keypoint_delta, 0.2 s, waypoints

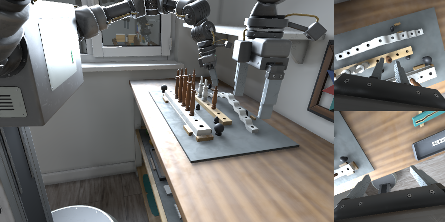R 173 152 410, 0 100 0, 8 0 -100, 110. L 212 255 893, 33 94 -9, -25 0 -97, 30. Base. Camera 1187, 1 41 91, 100 -3 0

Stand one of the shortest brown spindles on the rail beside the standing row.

R500500500 L504516498503498499503499499 B500500500
